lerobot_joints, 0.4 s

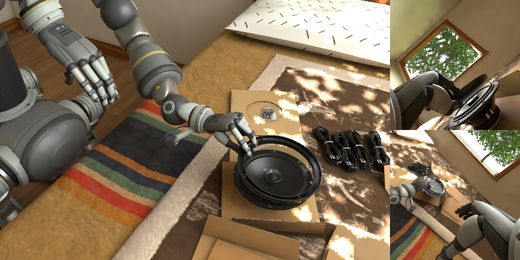R joints 83 48 -68 133 -145 93 -106, 573 -122 282, 0 0 -100, 100 0 0, 81, tips 13 -10 103, 18 89 104, 3 90 105, -11 90 102, -24 88 86. L joints 57 6 -48 47 -104 -36 137, 809 51 92, 83 -7 -56, -56 5 -83, 0, tips 12 -30 104, 20 -42 105, 3 -43 104, -9 -37 47, -19 -35 43. Torso joints 158. Camera 987 -483 629, -38 66 -65, 87 49 -1
{"right_j1.pos": 82.8, "right_j2.pos": 48.3, "right_j3.pos": -67.9, "right_j4.pos": 133.2, "right_j5.pos": -144.9, "right_j6.pos": 92.8, "right_j7.pos": -106.0, "right_grip.pos": 100, "right_thumb_x.pos": 12.5, "right_thumb_y.pos": -10.4, "right_thumb_z.pos": 103.3, "right_index_x.pos": 17.8, "right_index_y.pos": 89.0, "right_index_z.pos": 104.3, "right_middle_x.pos": 3.3, "right_middle_y.pos": 89.6, "right_middle_z.pos": 105.3, "right_ring_x.pos": -10.6, "right_ring_y.pos": 89.9, "right_ring_z.pos": 102.2, "right_little_x.pos": -23.7, "right_little_y.pos": 87.8, "right_little_z.pos": 85.8, "left_j1.pos": 56.9, "left_j2.pos": 6.0, "left_j3.pos": -48.0, "left_j4.pos": 46.9, "left_j5.pos": -104.1, "left_j6.pos": -35.7, "left_j7.pos": 137.2, "left_grip.pos": 0, "left_thumb_x.pos": 12.5, "left_thumb_y.pos": -30.4, "left_thumb_z.pos": 103.9, "left_index_x.pos": 20.3, "left_index_y.pos": -42.1, "left_index_z.pos": 104.9, "left_middle_x.pos": 2.6, "left_middle_y.pos": -42.8, "left_middle_z.pos": 103.6, "left_ring_x.pos": -8.7, "left_ring_y.pos": -36.6, "left_ring_z.pos": 47.1, "left_little_x.pos": -18.7, "left_little_y.pos": -35.0, "left_little_z.pos": 42.7, "t1.pos": 157.7}

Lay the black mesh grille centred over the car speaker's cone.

{"right_j1.pos": 82.8, "right_j2.pos": 48.3, "right_j3.pos": -67.9, "right_j4.pos": 133.2, "right_j5.pos": -144.9, "right_j6.pos": 92.8, "right_j7.pos": -106.0, "right_grip.pos": 100, "right_thumb_x.pos": 12.5, "right_thumb_y.pos": -10.3, "right_thumb_z.pos": 103.3, "right_index_x.pos": 17.8, "right_index_y.pos": 89.0, "right_index_z.pos": 104.3, "right_middle_x.pos": 3.3, "right_middle_y.pos": 89.6, "right_middle_z.pos": 105.3, "right_ring_x.pos": -10.6, "right_ring_y.pos": 89.9, "right_ring_z.pos": 102.2, "right_little_x.pos": -23.7, "right_little_y.pos": 87.8, "right_little_z.pos": 85.8, "left_j1.pos": 57.3, "left_j2.pos": 4.9, "left_j3.pos": -48.8, "left_j4.pos": 45.2, "left_j5.pos": -104.8, "left_j6.pos": -36.7, "left_j7.pos": 137.9, "left_grip.pos": 0, "left_thumb_x.pos": 17.7, "left_thumb_y.pos": -60.1, "left_thumb_z.pos": 88.5, "left_index_x.pos": 15.6, "left_index_y.pos": -26.5, "left_index_z.pos": 97.1, "left_middle_x.pos": 4.5, "left_middle_y.pos": -31.7, "left_middle_z.pos": 96.9, "left_ring_x.pos": -8.8, "left_ring_y.pos": -36.7, "left_ring_z.pos": 46.9, "left_little_x.pos": -18.5, "left_little_y.pos": -35.0, "left_little_z.pos": 42.6, "t1.pos": 157.7}
